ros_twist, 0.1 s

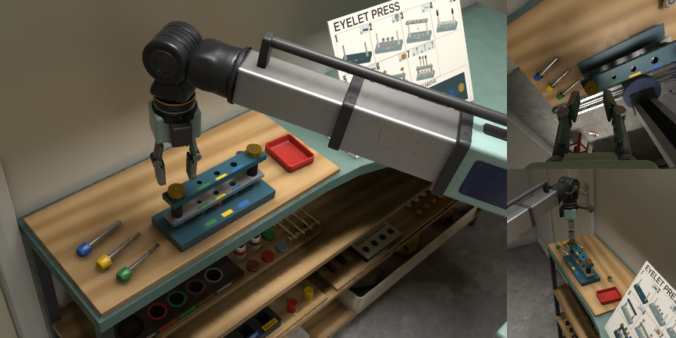R 673 353 165, 0 0 -100, -38 -92 0, 40. Camera 59 795 842, 53 -54 -66, -67 -74 7

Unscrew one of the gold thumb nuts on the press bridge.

twist: {linear: {x: 0.002, y: -0.001, z: -0.020}, angular: {x: 0.00, y: 0.00, z: 0.00}}
gripper: {position: 0.040}
